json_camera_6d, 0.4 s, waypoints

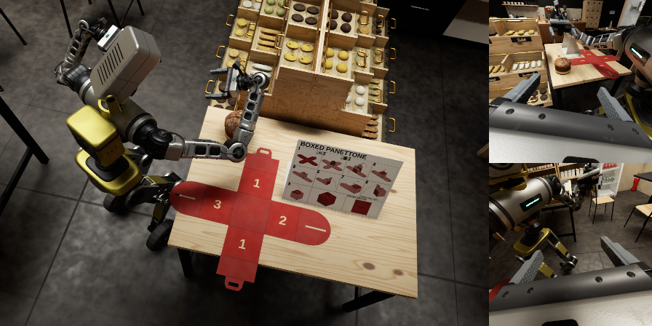R -135 -318 1559, -95 0 31, 13 -90 41, 110. L -477 -460 1611, 84 55 6, -52 82 -24, 110. Base. Camera 1539, 8 -46 -88
{"right": {"position": [-0.135, -0.318, 1.559], "rotation": [-0.281, -0.427, -0.860, 0.134, -0.904, 0.405], "gripper": 0.110}, "left": {"position": [-0.477, -0.460, 1.611], "rotation": [0.179, -0.174, -0.968, -0.519, 0.819, -0.244], "gripper": 0.110}, "base": [0.000, 0.000, 0.000]}

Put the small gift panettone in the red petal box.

{"right": {"position": [-0.025, -0.250, 1.617], "rotation": [-0.558, -0.492, -0.669, 0.207, -0.863, 0.462], "gripper": 0.110}, "left": {"position": [-0.354, -0.397, 1.658], "rotation": [0.373, -0.143, -0.917, -0.628, 0.688, -0.363], "gripper": 0.110}, "base": [0.000, 0.000, 0.000]}
